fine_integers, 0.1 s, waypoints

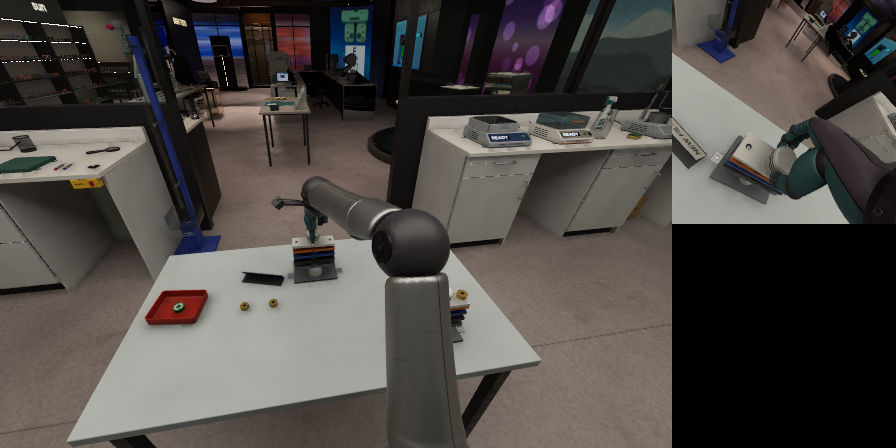R 731 21 172, 0 0 -100, 99 -13 0, 34, tips 16 23 124, 23 71 125, 6 72 125, -10 43 56, -22 42 51. Base. Camera 29 131 672, 81 -22 -54, -26 -97 0
73143,2098,17157,23555,20771,-26,3351,1585,2282,12427,2299,7092,12508,596,7175,12515,-1043,4290,5577,-2213,4208,5087,0,0,0

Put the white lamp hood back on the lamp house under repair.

73133,2096,16578,23553,20835,-38,1928,1837,5098,11520,2132,5571,12109,540,5801,11998,-1065,4320,5567,-2172,4206,5076,16,15,0
